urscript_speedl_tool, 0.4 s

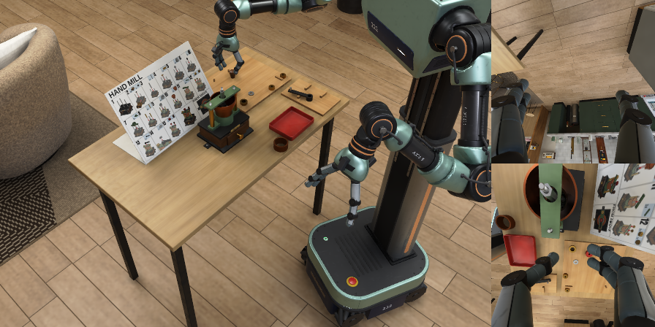R -85 1137 1563, -1 100 1, -83 -1 56, 42, tips 0 -30 145, 12 29 147, -12 29 147. L 188 972 786, -38 89 -24, 53 0 -85, 126, tips 0 75 145, 12 -74 147, -12 -74 147. Base. Camera 1382, -2 73 69, 100 2 0

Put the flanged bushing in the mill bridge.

speedl(in_tool([-0.083, -0.006, 0.158, 0.01, 0.01, 0.35]), a=5) # right
rq_move(170) # right
set_thumb([0.000, 0.000, 0.000]) # right
set_index([0.000, 0.000, 0.000]) # right
set_middle([0.000, 0.000, 0.000]) # right
speedl(in_tool([0.001, 0.000, -0.001, 0.00, 0.00, 0.00]), a=5) # left
rq_move(0) # left
set_thumb([0.000, 0.000, 0.000]) # left
set_index([0.000, 0.000, 0.000]) # left
set_middle([0.000, 0.000, 0.000]) # left
set_base([0.000, 0.000, 0.000])
